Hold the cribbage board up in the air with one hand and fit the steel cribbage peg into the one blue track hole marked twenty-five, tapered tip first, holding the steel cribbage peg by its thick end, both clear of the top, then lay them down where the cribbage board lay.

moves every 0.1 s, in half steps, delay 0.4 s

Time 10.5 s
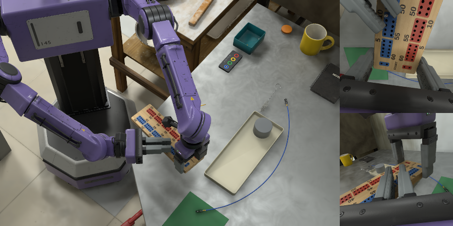C558 R507829423600500504504499400013e384797459 L521838415500600500574500567080e495773494

hold
hold
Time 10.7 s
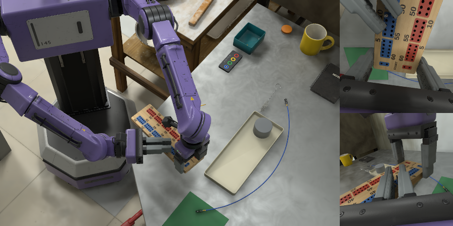C558 R507829423600500504504499400013e384797459 L521838415500600500574500567080e495773494

hold
hold
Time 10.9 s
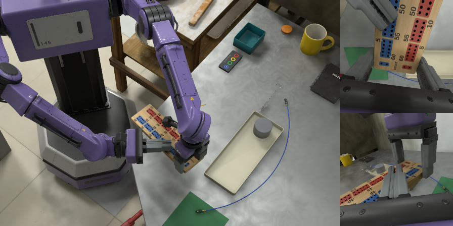C558 R507829423600500504504499400002e384797459 L521838415500600500574500567080e495773494

R498498501
R498494501
R498490501
R500486500
R500480500
R499478503
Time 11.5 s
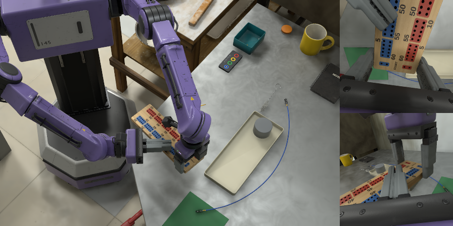C558 R507829423600500504504499400001e384797459 L521838415500600500574500567080e495773494

R494478507
R487480515
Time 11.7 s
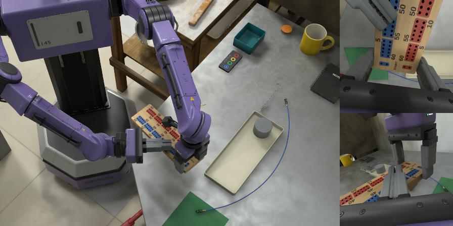C558 R507828423600500504504499400001e384797459 L521838415500600500574500567080e495773494

R476486529
R462492541
